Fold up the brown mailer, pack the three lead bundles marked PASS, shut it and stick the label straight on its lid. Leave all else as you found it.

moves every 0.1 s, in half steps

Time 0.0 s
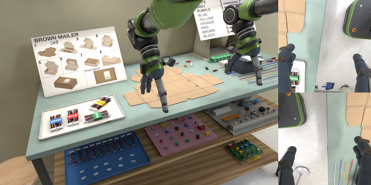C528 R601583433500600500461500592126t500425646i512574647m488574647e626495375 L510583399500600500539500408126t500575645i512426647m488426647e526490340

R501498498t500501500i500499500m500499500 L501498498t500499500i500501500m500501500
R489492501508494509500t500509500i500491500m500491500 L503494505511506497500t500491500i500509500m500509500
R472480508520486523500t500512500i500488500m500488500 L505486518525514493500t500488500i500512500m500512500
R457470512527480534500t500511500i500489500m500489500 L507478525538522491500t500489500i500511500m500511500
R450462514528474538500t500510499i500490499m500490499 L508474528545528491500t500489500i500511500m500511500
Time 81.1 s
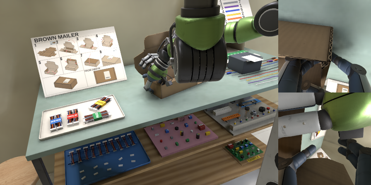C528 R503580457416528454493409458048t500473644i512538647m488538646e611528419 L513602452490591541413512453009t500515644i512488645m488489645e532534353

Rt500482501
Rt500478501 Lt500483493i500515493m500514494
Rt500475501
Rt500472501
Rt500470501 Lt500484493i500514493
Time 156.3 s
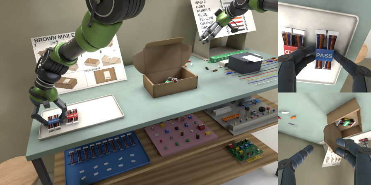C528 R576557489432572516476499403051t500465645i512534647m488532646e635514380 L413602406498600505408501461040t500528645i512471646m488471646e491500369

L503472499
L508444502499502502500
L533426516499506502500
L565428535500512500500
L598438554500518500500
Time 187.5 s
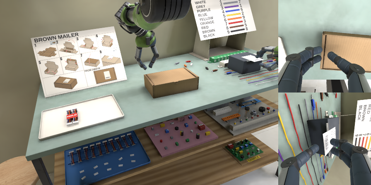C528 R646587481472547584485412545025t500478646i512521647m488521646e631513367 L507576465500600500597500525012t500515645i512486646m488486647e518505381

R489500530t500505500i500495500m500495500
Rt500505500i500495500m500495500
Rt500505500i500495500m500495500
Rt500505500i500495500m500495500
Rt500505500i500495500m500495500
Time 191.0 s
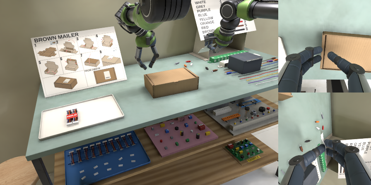C528 R581567489482552584483415550000t500495644i512507646m488507645e636514379 L507576465500600500597500525012t500515645i512486646m488486647e518505381

R360518446510500501500
R365520435510498503500
R370520426511498505500
R377524418510498507500
R381524411512498510500
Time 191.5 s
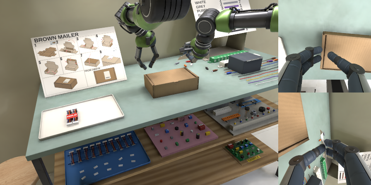C528 R553571475481545587485411542000t500495644i512507646m488507645e630514383 L507576465500600500597500525012t500515645i512486646m488486647e518505381

R387526406512496510500
R391526401511496512500 L501500498500498500500
R414524414507496511500
R446514445
R479506474501498503500t500511495i500488494 L501498498
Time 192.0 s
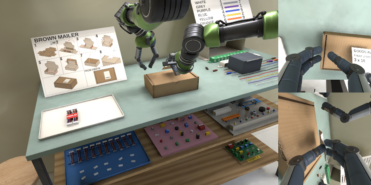C528 R534576459477538590491407536000t500495644i512507646m488507645e622513384 L506577465500600500597500525012t500515645i512486646m488486647e518505381

hold
hold
hold
hold
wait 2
L501498496
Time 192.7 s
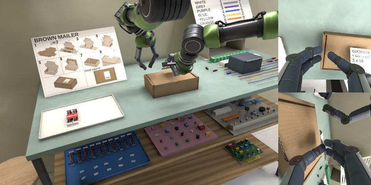C528 R534576459477538590490407536000t500495644i512506646m488507645e622513384 L506577465500600500597500526012t500515645i512486646m488486647e518505381

hold
hold
hold
R501508498 L520500502
R502518501498500499500 L540504506
R502524501496500501500 L555508511
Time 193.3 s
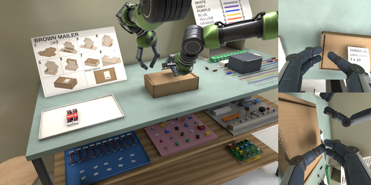C528 R534577459477538590490407536000t500495644i512506646m488507645e622513385 L508577465500600500597500526012t500515645i512486646m488486647e519505381

R504526499492500500500 L561510513
R503526497486500498500 L561510513
R504524495479500493500 L561512513
R502522494473500492500 L559514512
R501520496473500494500 L559516512
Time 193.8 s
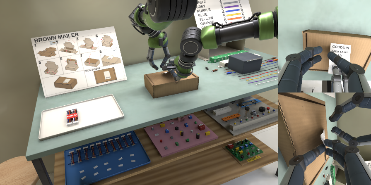C528 R534583458478548585488412547000t500495644i512506646m488507645e619512386 L521580469500600499597500526012t500515645i512486646m488486647e523505382

R501514496480500496500 L560518510
R501508496 L555516511
L540512506
hold
hold
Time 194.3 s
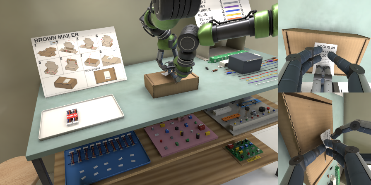C528 R534585458479556580486417554000t500495644i512506646m488507645e618512387 L531583471500600499597500525012t500515645i512486646m488486647e526504384

hold
hold
L501514498
L503528499
L503530499
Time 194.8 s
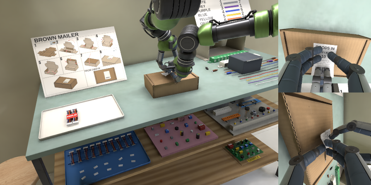C528 R534585458479556580486417554000t500495644i512506646m488507645e618512387 L531585471500600500597500526012t500515645i512486646m488486647e526504385

L503524499
L501520498
L501518496
L501518496
hold
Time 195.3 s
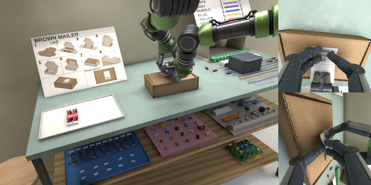C528 R534585458479556580486417554000t500494644i512506646m488507646e617512388 L531587471500600500597500525011t500515645i512486646m488487646e525503386

Li500499501m500498501
Lt500499500i500501500m500500501
Lt500496499i500503500m500503500
Lt500493498i500505499m500505499
Rt500505498i500493497m500494497 Lt500494498
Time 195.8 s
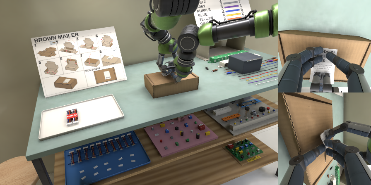C528 R534585458479556580486417554000t500494644i512506646m488507646e617512388 L531588472500600500597500525004t500510643i512489645m488490645e525502387

Rt500499500i500499500m500499500
Rt500498500i500502500m500502500 Lt500500501i500501500m500500501
Rt500497500i500503500m500503500 Lt500502501i500499501m500498501
Rt500497500i500504500m500504500 Lt500503502i500498502
Rt500493500i500507500m500506500 Lt500504502m500497501
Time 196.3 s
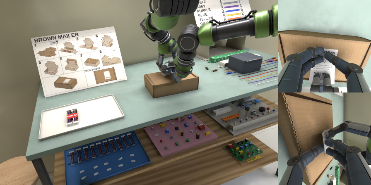C528 R534585458479556580486417554002t500490644i512510646m488510646e618512388 L531588472500600500597500526001t500508643i512490644m488491645e525503387

Rt500491501m500506501 Lt500505502i500497502
Rt500491501i500505501 Lm500496502
Rt500493501 L502514492
Rm500502500 Lt500506503
Rt500498501
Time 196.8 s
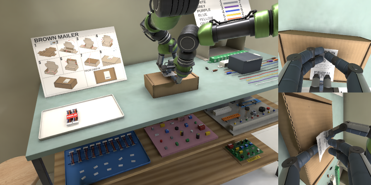C528 R534585458479556580486417554018t500481645i512515647m488515646e618512388 L531588472500600501597500526001t500508643i512490644m488491645e525503387

R503498499m500501500
R504496495t500499501
R505496491t500500501
R505496485t500501500
R506498481
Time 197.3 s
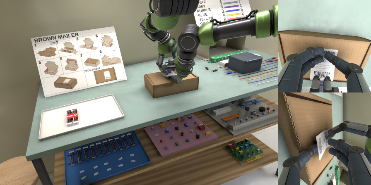C528 R535585457479556580486417554019t500480647i512515647m488516646e618512387 L531588472500600500597500526001t500508643i512490644m488491645e525503387

R507498477t500502499
R509498471t500503499 Li500496502
R511498464t500503498
R512498454t500503498
R525494447 Li500498502
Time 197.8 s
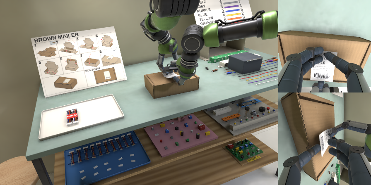C528 R536584452479556580486417554016t500483645i512515647m488516646e621513385 L531588471500600500597500525003t500510643i512489645m488490645e525503386

R544492447
R570486457t500499500 L502508494
R592478472 L502496492
R608470496 L505488483
R614464517 L510486468
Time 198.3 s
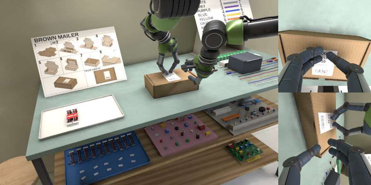C528 R553580445479556580486417555016t500483645i512515647m488516646e638514378 L531587470500600500597500526008t500513645i512488646m488488646e526504385

R615464534 L510490461i500498500
R614468546 L509500463t500501500i500498500m500499500
R598474549 L506512475t500501500
R565484535 Lm500499500
hold
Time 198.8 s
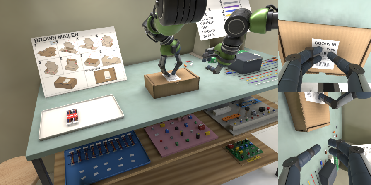C528 R573575453479556580486417555016t500483645i512515647m488516646e650512369 L533587465500600500597500526011t500515645i512486646m488486646e527507379

hold
R501500503
R500500500
Lt500501500
L501498498
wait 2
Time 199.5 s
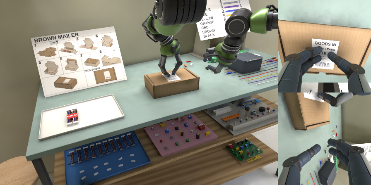C528 R573575454479556580486417554016t500483645i512515647m488516646e651512368 L533587465500600500597500526012t500515645i512486646m488486646e527507378

hold
Li500499501
R504498499 L501502498
R515494507 L499510496
R523492513 L499516496
R519494512 L499516496
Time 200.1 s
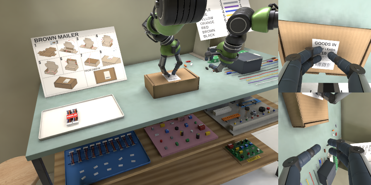C528 R575574455479556580486417554016t500483645i512515647m488516646e651512367 L533588465500600500597500526012t500516645i512486646m488486646e527507378

L499512496
L500500494t500499501
L502492488
L506488475
L509490463
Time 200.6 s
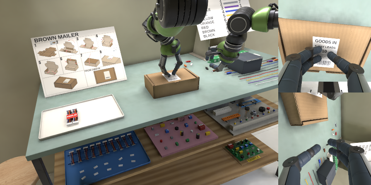C528 R576574456479556580486417554016t500483645i512515647m488516646e651512367 L533587463500600500597500526012t500515646i512485647m488486646e527508376

L510498461
L507508471i500501499
L503518482
L500520492
L499516496t500501500
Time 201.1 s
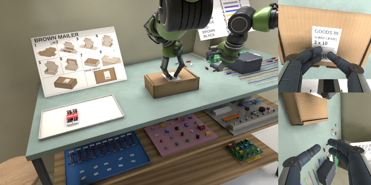C528 R576574456479556580486417554016t500483645i512515647m488516646e651512367 L535588458500600500597500525010t500514645i512486646m488486646e528509371

L499510496500500500500
L500494494
L498478493t500502501i500499501
L498460493
L489450495t500501500
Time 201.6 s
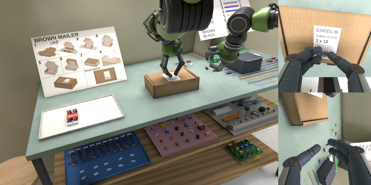C528 R576574456479556580486417554016t500483645i512515647m488516646e651512367 L534584458500600500597500525012t500515646i512485647m488486646e528510370

L470448489
L446450485i500501500
L424452483
L409452482t500499500
L403452480
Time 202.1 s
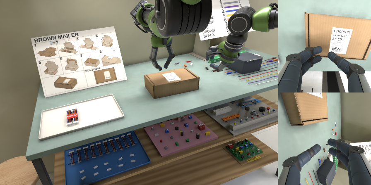C528 R576574456479556580486417554016t500483645i512515647m488516646e651512366 L521574455501600500597499525012t500515646i512486647m488486646e526511367

L402452480
L400452477
L410456478
L440470485
hold
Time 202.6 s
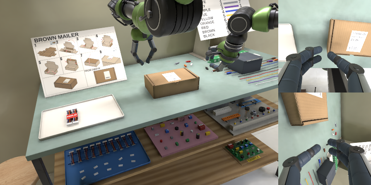C528 R576574456479556580486417554016t500483645i512515647m488516646e651512366 L503565451501600501597499526011t500515646i512486647m488486646e521510367

hold
hold
hold
R509494490t500494500i500507500m500507500 L498494487t500506500i500494500m500494500
R518488483t500485500i500515500m500515500 L493488475t500514500i500486500m500486500
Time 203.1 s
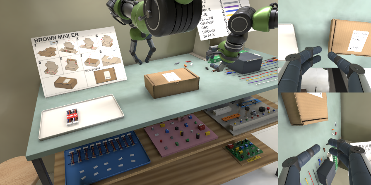C528 R577574455479556580486417554022t500480645i512519647m488519646e651512366 L502565451500600500597500525017t500518646i512484647m488484646e520510367

R526484477t500484500i500516500m500516500 L491484468t500518500i500482500m500482500
R527480475 L490482463
R529482475t500495500 L490482465
R526482477 L490482465
R528482477 L490482465
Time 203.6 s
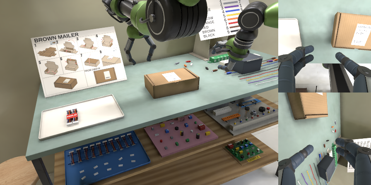C528 R582570450479556580486417554050t500466645i512532647m488533647e657510362 L500561444500600500597500525049t500534646i512468647m488468647e521511362

R528482477 L488482465
R529482475 L489482463
R527482475 L490482463
R527482473 L490482465
R526482477 L491484468
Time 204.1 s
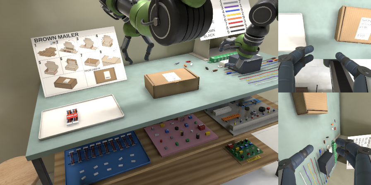C528 R588566445479556580486417554050t500466645i512533647m488533647e663507357 L498558436500600500597500525049t500534646i512467647m488467647e523512358

R520488483 L493488475
hold
hold
R501498498 L501498498
hold
